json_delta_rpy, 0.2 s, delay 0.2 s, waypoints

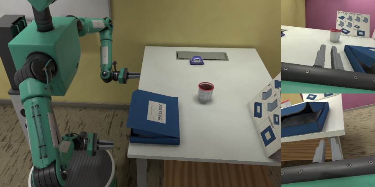R 343 -200 19, 96 18 -21, 17 -98 -7, 14. L 436 316 114, 100 -1 7, 0 -100 -7, 14. Base. Camera 590 -1125 1030, -8 80 -59, 100 8 -2

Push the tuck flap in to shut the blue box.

{"right": {"position": {"x": -21.9, "y": 84.3, "z": -37.0}, "rotation": {"roll": 4.9, "pitch": 25.4, "yaw": 9.5}, "grip": 0.54}, "left": {"position": {"x": 60.9, "y": 52.0, "z": 60.0}, "rotation": {"roll": 15.6, "pitch": 12.7, "yaw": -1.0}, "grip": 0.49}}
